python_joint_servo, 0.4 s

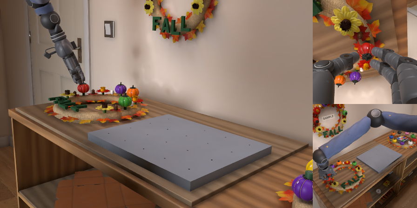R joints 100 -14 -122 59 -75 4 120, 921 181 123, 29 -27 -92, 72 69 3, 24, tips 0 -23 177, 15 24 178, -15 23 179. Torso joints 749. Camera -162 -802 372, 85 47 -24, 49 -87 3
arm.servo_j([1.740, -0.247, -2.133, 1.030, -1.308, 0.073, 2.092])
arm.gripper.move(0.024)
arm.move_thumb(0.000, -0.023, 0.177)
arm.move_index(0.015, 0.024, 0.178)
arm.move_middle(-0.015, 0.023, 0.179)
torso.move(0.749)

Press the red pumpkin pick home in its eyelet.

arm.servo_j([1.719, -0.252, -2.139, 1.015, -1.300, 0.062, 2.090])
arm.gripper.move(0.014)
arm.move_thumb(0.000, -0.019, 0.177)
arm.move_index(0.015, 0.018, 0.178)
arm.move_middle(-0.015, 0.017, 0.178)
